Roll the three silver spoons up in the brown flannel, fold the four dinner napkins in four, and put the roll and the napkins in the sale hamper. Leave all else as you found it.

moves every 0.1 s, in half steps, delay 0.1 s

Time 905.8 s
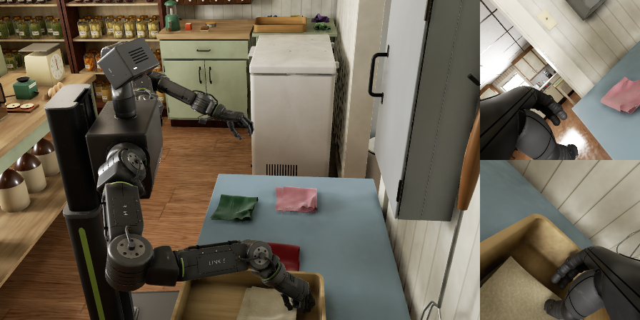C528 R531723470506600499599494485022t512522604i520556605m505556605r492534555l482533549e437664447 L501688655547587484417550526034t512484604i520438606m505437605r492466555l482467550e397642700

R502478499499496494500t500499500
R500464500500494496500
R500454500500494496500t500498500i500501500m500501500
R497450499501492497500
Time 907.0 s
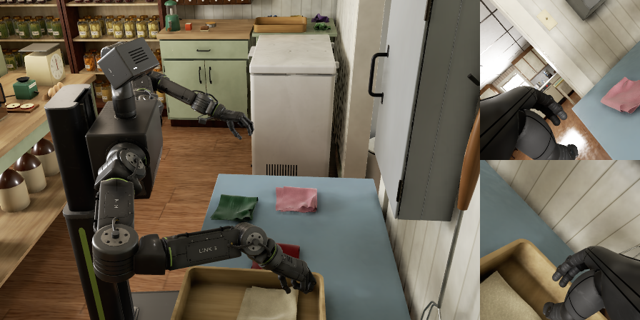C528 R530706469510599500599490499029t512519604i520560605m505560605r492534555l482533549e432656445 L501688655547587484417550526034t512484604i520438606m505437605r492466555l482467550e397642700

hold
hold
hold
hold
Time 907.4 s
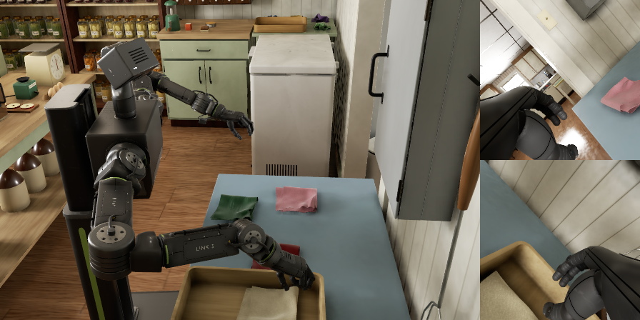C528 R529703468510599500599490501029t512518604i520561605m505560605r492534555l482533549e430654445 L501688655547587484417550526034t512484604i520438606m505437605r492466555l482467550e397642700

R497498513500492500500
R496496527500484500500
R494494546500474500500
R491494561500466500500
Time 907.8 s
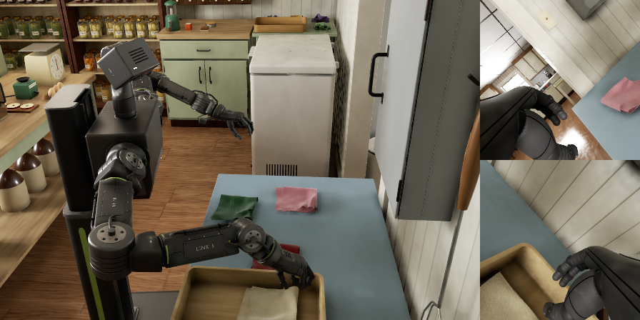C528 R529703470510599500599490506029t512518604i520561605m505560605r492534555l482533549e430654445 L501688655547587484417550526034t512484604i520438606m505437605r492466555l482467550e397642700

R490494573500460500500
R488494582500454500500
R489494589502450499500
R489494593502448499500
